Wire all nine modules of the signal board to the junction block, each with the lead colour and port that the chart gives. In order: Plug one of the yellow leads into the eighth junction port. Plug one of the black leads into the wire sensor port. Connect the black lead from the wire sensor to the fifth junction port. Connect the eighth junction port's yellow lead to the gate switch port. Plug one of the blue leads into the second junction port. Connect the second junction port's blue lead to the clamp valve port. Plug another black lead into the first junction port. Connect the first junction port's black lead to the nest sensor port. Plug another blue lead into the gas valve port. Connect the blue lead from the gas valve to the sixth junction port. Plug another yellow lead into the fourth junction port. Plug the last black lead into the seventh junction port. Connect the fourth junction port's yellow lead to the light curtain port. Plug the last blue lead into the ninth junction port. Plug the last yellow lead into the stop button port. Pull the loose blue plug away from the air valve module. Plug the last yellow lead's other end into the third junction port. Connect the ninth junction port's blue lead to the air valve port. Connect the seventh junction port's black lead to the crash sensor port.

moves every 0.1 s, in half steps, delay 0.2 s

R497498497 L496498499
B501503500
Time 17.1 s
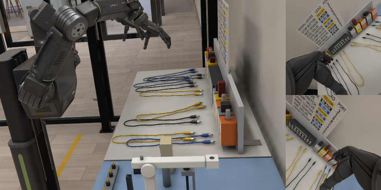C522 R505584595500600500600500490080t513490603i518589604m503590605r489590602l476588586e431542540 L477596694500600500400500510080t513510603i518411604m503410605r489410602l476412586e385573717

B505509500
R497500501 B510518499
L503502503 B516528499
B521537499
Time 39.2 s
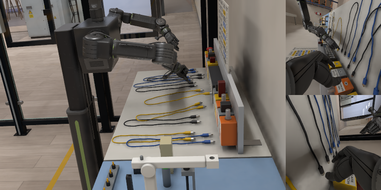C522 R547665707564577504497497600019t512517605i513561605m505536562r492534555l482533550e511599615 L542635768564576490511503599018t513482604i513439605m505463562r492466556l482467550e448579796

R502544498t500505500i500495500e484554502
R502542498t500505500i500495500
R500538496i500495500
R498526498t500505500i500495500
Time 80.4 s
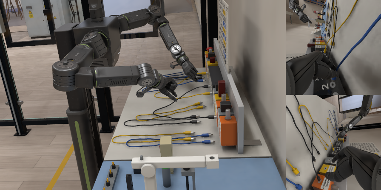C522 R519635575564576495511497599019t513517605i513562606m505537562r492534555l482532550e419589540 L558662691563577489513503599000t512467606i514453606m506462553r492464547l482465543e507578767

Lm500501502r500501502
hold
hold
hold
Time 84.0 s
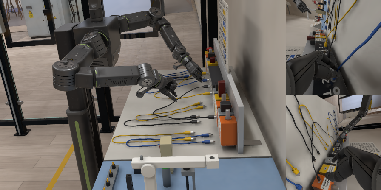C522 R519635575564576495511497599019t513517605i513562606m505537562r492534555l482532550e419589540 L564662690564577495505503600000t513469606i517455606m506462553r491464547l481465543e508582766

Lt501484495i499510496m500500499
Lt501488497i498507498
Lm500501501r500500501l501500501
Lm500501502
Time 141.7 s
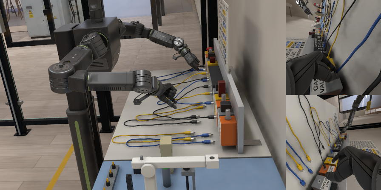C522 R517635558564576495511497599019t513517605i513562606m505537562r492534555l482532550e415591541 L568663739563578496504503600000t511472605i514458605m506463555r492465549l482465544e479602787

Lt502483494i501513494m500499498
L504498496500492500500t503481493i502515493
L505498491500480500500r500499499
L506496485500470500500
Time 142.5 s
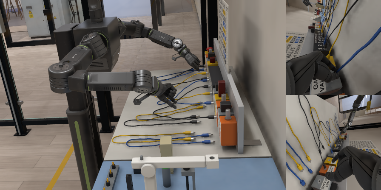C522 R517635557564576495511497599019t513517605i513562606m505537562r492534555l482532550e416591541 L569663738562578504490502599000t511472605i514458605m506462553r492463547l482465543e479600787

L525494493498478496500
L528494495
L528498499500496498500
L520500502500508500500
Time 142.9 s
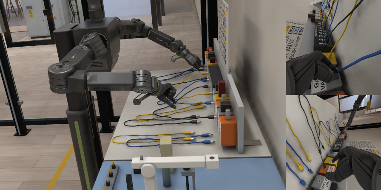C522 R516635557564576495511497599019t513517605i513562606m505537562r492534555l482532550e416591541 L570662736560578516472503596000t511473605i514459605m506462553r492463547l482465543e480598787

L513500507500522500500
L507502509500536498500
L501500510500546498500
L499500510500550496500
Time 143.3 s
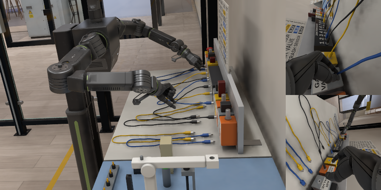C522 R516635557565576495511497599019t513517605i513562606m505537562r492534555l482532550e416591541 L571662736560579514474502597001t511476606i515462604m506462553r492463547l482465543e482598786

L495500509500552496500
L497498506498542496500
L498498502498528498500
hold
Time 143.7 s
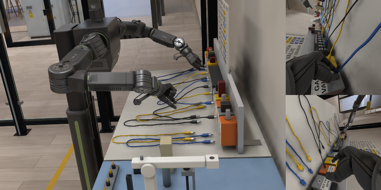C522 R517635557564576495511497599019t513517605i513562606m505537562r492534555l482532550e416591541 L570662737562578499500502600000t511474606i515460604m506462553r492463547l482465543e481600786

hold
hold
hold
L496500500t502482495i502511496r500501500
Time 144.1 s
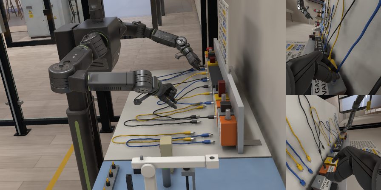C522 R517635557564576495511497599019t513517605i513562606m505537562r492534555l482532550e416591541 L570662738562578491511503599000t512473605i514459605m506462553r492463547l482465543e482602786

L492498501t501493498i500499500m500501504r500501501l501501502
L488496501t501505499i498483502m500501507r500501504l501501505
L484492502t501511499i498482500m500500506r500502507l500501503
L475474507t501512499i498482499m500500505
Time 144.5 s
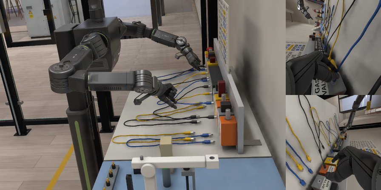C522 R517635557564576495511497599019t513517605i513562606m505537562r492534555l482532550e416591541 L570662738562578491511503599000t512472605i514456606m506463555r492464548l482466544e481602786

L466458520t500508500i499491499m500500502l500500501
L464458552500494498500t500503500i500497500m500500502r500500502
L465472586500490498500
L470486612500488498500t500499500m500500501l500500501
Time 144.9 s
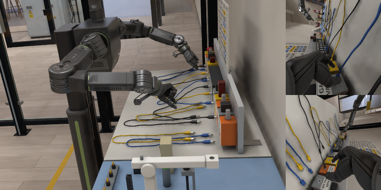C522 R517635557564576495511497599019t513517605i513562606m505537562r492534555l482532550e415591541 L566658739562578491511503599020t512483604i512438605m506463561r492466554l482467547e478599788

L474496624498486498500l500500501
L474498628500486498500l500500501
L474502626500486498500l500500501
L477516617500486498500
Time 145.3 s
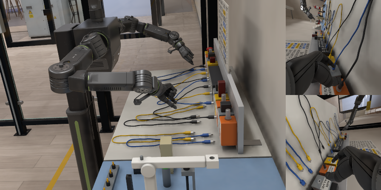C522 R517635557564576495511497599019t513517605i513562606m505537562r492534555l482532550e415591541 L561656757564577495505503600019t513483604i513438606m506463562r492466555l482467548e470593792

L481532603500488498500
L488546572l501501501
L495548541
L498538516
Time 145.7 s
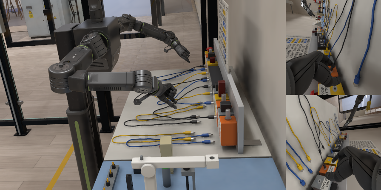C522 R517635557564576495511497599019t513517605i513562606m505537562r492534555l482532550e415591541 L558659776565576499497504600019t513482604i513438606m506463562r492466555l482467549e466590794

L498524504
hold
hold
hold
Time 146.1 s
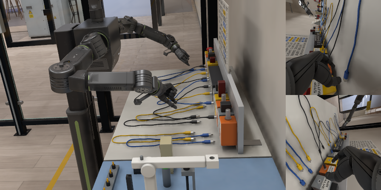C522 R517635557564576495511497599019t513517605i513562606m505537562r492534555l482532550e415591541 L558665779565576500497504600019t513482604i513438606m506463562r492466555l482468550e467594793

hold
L500512498500502500500t500495500i500506500
L500526498500504502500
L500540498t500495500i500507500
L502544498500504500500t500496500i500507500
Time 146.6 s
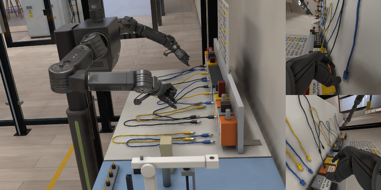C522 R517635557564576495511497599019t513517605i513562606m505537562r492534555l482532550e415591541 L558666779565576499497503600016t513480604i513441606m506463562r492466555l482468550e468594793

L500544500t500496500i501507500
L500538500t500496500i501507500
L498524500t500496500i501507500
Lt500496500i501507499
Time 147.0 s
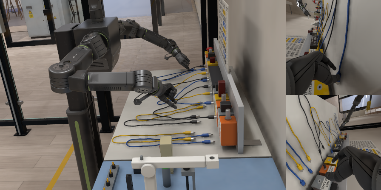C522 R517635557564576495511497599019t513517605i513562606m505537562r492534555l482532550e415591541 L558673779564577498499504600006t513475604i513449606m506463562r492466555l482468550e470599791

Lt500496500i501506499
L498502500t501495500
Lt501497499i501504499
Lt501491497i501510496m500500499r500500499l500500499
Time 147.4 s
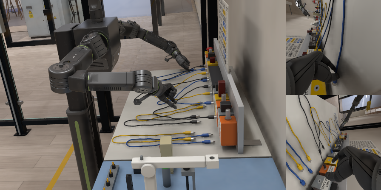C522 R517635557564576495511497599019t513517605i513562606m505537562r492534555l482532550e415591541 L558675779565576498499503600001t512472605i514455606m506463562r492466555l482468550e471601790

Lt502486495i503515494m500500497r500500497l500500498
Lt502485495i503516494
Lm500500497l501500498
Lm500500497r500500498l501500498
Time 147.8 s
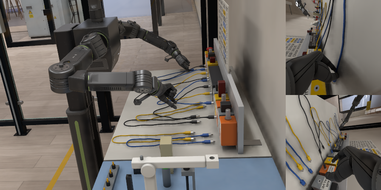C522 R517635557564576495511497599019t513517605i513562606m505537562r492534555l482532550e416591541 L558675778565576498499503600000t512471604i514456606m506463560r492466554l482467549e471601790

Lt502484495r500500498
L498486502500504502500i503515494m500500497r500500498l500500498
L496462502500510502500
L494432503500518500500t502486496i502513495m500500498r500500498l500500498
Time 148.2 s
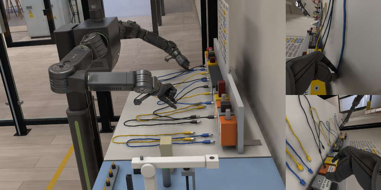C522 R517635557564576495511497599019t513517605i513562606m505537562r492534555l482532550e415591541 L558675778565576498499503600000t512471605i514458605m506463557r492466551l483467547e471601790

L490406501500526500500t502490497i502509497m500500498r500500498
L488402483500534500500r500499498l500499499
L489410455500540500500t500489497i497509496
L491436419500542500500t501487496i499511495
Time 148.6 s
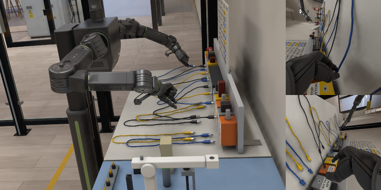C522 R517635558564576495511497599019t513517605i513562606m505537562r492534555l482532550e415591541 L557665779564577492509503600000t513471605i518458605m506463554r492466549l482467545e470597792

L492462392500542500500t502486496i501513495r499499499l500499499
L492484372500542500500t503485495i503515494m500499499
L491494364498542500500t503484495i503516493
L493496362498542500500r500499499l500499499
